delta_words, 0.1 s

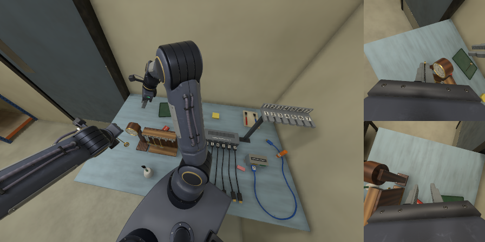R -223 503 505, -44 89 -6, -18 -2 98, 31. L -307 476 276, -27 79 55, 68 -25 69, 2. Base. Head -53 53. Camera 741, 0 80 60, 100 0 0

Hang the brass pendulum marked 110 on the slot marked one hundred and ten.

R right 30 down 24 away 34 tipaway 3 ccw 9 tipright 3 L right 35 down 17 near 7 tipaway 4 cw 8 tipleft 4 close 2 B500500500 E500500
